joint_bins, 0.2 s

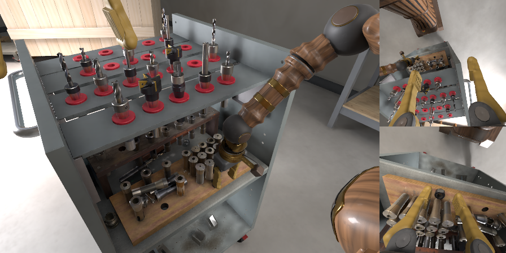R joints 91 17 43 89 -98 -41 78, 467 -129 96, 10 0 -99, 0 100 0, 47. L joints 155 32 49 102 -39 -87 48, 391 184 584, -2 0 -100, 0 100 0, 100. Torso joints 377. Camera 152 210 654, 65 -44 -62, -57 -82 -2

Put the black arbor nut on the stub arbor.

115 121 130 100 141 131 106 119 128 128 128 128 128 128 128 255 128
